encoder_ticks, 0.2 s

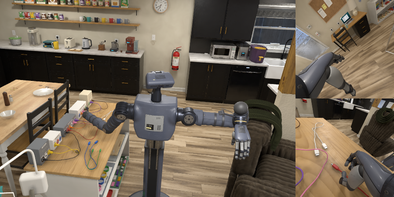R joints -29 25 130 56 -34 -93 122, -390 -574 30, -32 -17 -93, -46 89 0, 8, tips 18 31 106, 18 64 108, 6 44 74, -10 40 66, -22 39 59. L joints 8 88 34 111 90 -95 20, 410 452 472, 0 0 -100, -100 0 0, 96, tips 15 12 123, 21 -106 124, 4 -106 125, -13 -107 122, -28 -104 102. Torso joints 803. Base. Camera 1430 78 1198, -90 -9 -42, -11 99 4
1719,2330,3527,2685,1657,994,3433,8,18,31,106,18,64,108,6,44,74,-10,40,66,-22,39,59,2139,3051,2436,3313,3076,964,2279,96,15,12,123,21,-106,124,4,-106,125,-13,-107,122,-28,-104,102,803,0,0,2048

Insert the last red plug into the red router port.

1684,2332,3494,2612,1705,1021,3485,8,18,30,107,18,63,108,6,44,75,-10,40,66,-21,39,59,2139,3050,2436,3314,3075,963,2279,96,15,12,123,21,-106,124,4,-106,125,-13,-107,122,-28,-104,102,803,0,0,2048
